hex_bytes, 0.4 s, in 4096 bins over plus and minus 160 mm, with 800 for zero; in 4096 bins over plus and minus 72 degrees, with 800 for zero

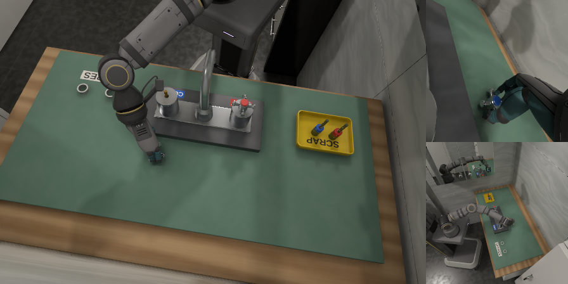R -117 586 218, 0 100 0, 39 0 -92, 24, tips 13 14 105, 13 64 106, 5 36 62. Base. Camera 616, 5 92 39, 100 -5 0

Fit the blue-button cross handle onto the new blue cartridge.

7F880C7FD8018007F5D4B80385C8017F6798801800800800800800800
